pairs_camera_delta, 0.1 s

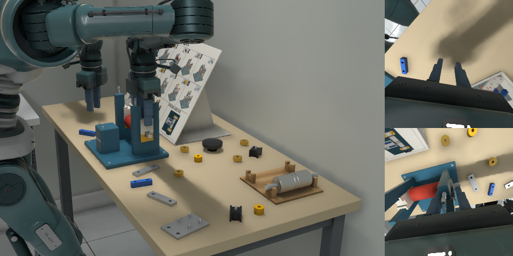R -126 -24 1378, -1 94 35, 47 31 -83, 34. L -318 -71 1672, -2 94 35, 38 -32 87, 30. Base. Camera 576, 1 -94 -35

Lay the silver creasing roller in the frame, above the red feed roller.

R: position x=+1 y=-28 z=-11 rotation rx=+0.1 ry=+0.0 rz=+0.0 | L: position x=+0 y=+0 z=+0 | base forward=+0 left=+0 turn_left=+0.0
